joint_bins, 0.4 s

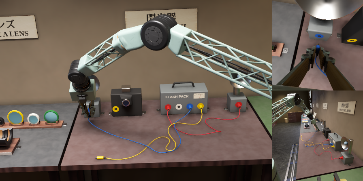R joints 27 66 58 -33 49 -96, 945 -619 69, 0 -46 -89, -100 1 0, 14. Torso joints 162. Camera 642 1063 962, 2 -91 -42, -100 -1 -4

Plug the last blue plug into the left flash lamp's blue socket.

129 129 125 129 129 126 13 128
